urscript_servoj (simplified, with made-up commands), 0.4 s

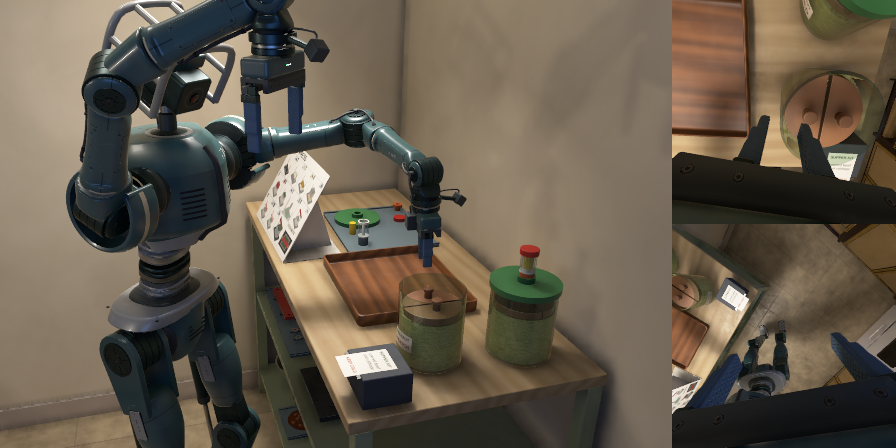R joints 155 18 -144 49 -32 115 -166, 451 -258 1473, 0 0 -100, 0 -100 0, 110. L joints 102 38 -106 80 -82 82 71, 551 230 1081, 4 2 -100, 51 -86 0, 36. Torso joints 500. Base. Camera 947 -1095 1721, -40 84 -38, 90 43 0
right: servoj([2.7004, 0.3115, -2.5137, 0.8581, -0.5507, 2.0078, -2.8902])
right: rq_move(0)
left: servoj([1.7740, 0.6612, -1.8507, 1.3965, -1.4264, 1.4296, 1.2429])
left: rq_move(172)
set_torso([0.500])
set_base([0.000, 0.000, 0.0000])

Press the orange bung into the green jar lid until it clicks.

right: servoj([2.6993, 0.3095, -2.5136, 0.8523, -0.5511, 2.0111, -2.8921])
left: servoj([1.8623, 0.9480, -1.9120, 1.6480, -1.4963, 1.4339, 1.3166])
